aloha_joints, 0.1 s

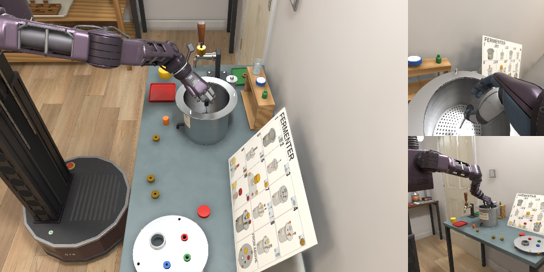R joints 79 3 -122 60 -135 62 -36, 636 -5 927, 31 23 -92, 64 -77 3, 32, tips 13 17 104, 20 62 105, 6 62 105, -9 34 55, -18 33 49. Torso joints 787. Base. Camera 608 -862 1722, 1 65 -76, 100 -1 1
[1.381, 0.045, -2.126, 1.054, -2.353, 1.083, -0.627, 0.40, 0.013, 0.017, 0.104, 0.020, 0.062, 0.105, 0.006, 0.062, 0.105, -0.009, 0.034, 0.055, -0.018, 0.033, 0.049, 0.787, 0.000, 0.000, 0.000]

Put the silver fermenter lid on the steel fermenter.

[1.395, 0.053, -2.123, 1.078, -2.347, 1.095, -0.626, 0.41, 0.013, 0.017, 0.104, 0.020, 0.062, 0.105, 0.006, 0.062, 0.105, -0.009, 0.034, 0.055, -0.017, 0.033, 0.049, 0.787, 0.000, 0.000, 0.000]
